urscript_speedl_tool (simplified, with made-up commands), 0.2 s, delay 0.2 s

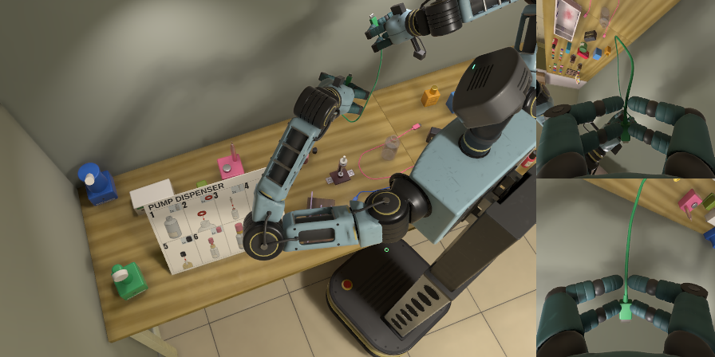R 248 909 890, -49 71 51, -72 0 -69, 4, tips 19 -10 109, 19 10 109, -19 13 110, -19 -13 110. L 158 905 703, 40 63 67, -86 0 51, 3, tips 19 10 109, 19 -10 109, -19 -11 109, -19 11 109. Base. Camera 1472, -3 89 46, 100 3 0

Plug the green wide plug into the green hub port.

right: speedl(in_tool([-0.001, 0.002, 0.001, 0.00, 0.00, 0.00]), a=5)
right: rq_move(247)
right: set_thumb([0.000, 0.000, 0.000])
right: set_index([0.000, 0.000, 0.000])
right: set_middle([0.000, 0.000, 0.000])
right: set_ring([0.000, 0.000, 0.000])
left: speedl(in_tool([0.001, 0.002, -0.001, 0.00, 0.00, 0.00]), a=5)
left: rq_move(248)
left: set_thumb([0.000, 0.000, 0.000])
left: set_index([0.000, 0.000, 0.000])
left: set_middle([0.000, 0.000, 0.000])
left: set_ring([0.000, 0.000, 0.000])
set_base([0.006, 0.006, 0.02])
